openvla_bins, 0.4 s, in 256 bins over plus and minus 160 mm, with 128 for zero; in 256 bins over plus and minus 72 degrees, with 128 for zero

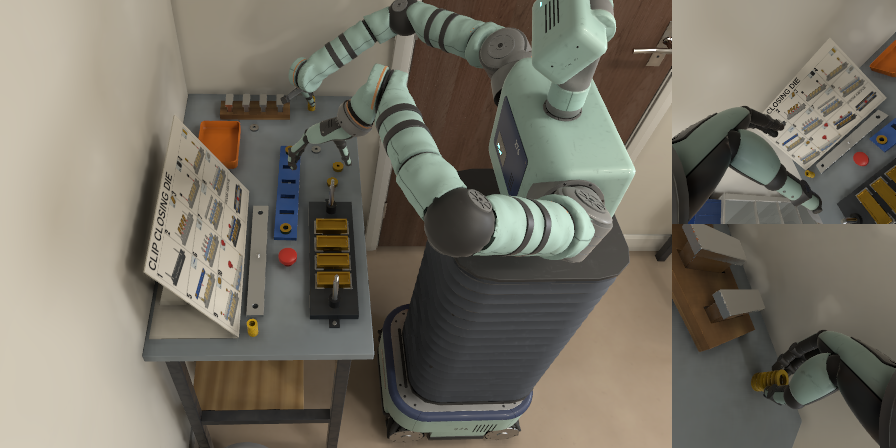R -73 -362 1745, 24 52 82, -28 -77 58, 15, tips 13 24 105, 20 52 105, 5 51 106. L -27 -115 1107, -5 61 79, 100 0 6, 81, tips 13 10 103, 18 -89 104, 3 -90 105. Base. Camera 1195, 5 -61 -79

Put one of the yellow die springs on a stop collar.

126 143 99 128 125 124 2 128 128 128 128 128 128 128 128 128 128 128 128 128 128 128 255 128 128 128 128 128 128 128 128 128 128 128 128
